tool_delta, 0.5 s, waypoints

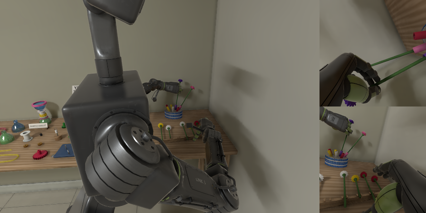R 185 521 829, -24 75 62, 42 -49 76, 96, tips 15 -12 123, 21 106 124, 4 106 125, -13 107 122, -28 104 102. L 120 428 1240, 50 28 82, -84 -9 54, 4, tips 15 -37 125, 24 -56 125, 7 -56 125, -10 -41 62, -21 -40 56. Base. Camera 637, -2 41 91, 100 4 0

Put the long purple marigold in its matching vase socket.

R500500500 L514499502500500500496t501497499i499501500m500502499r500500501l500501500 B500500500
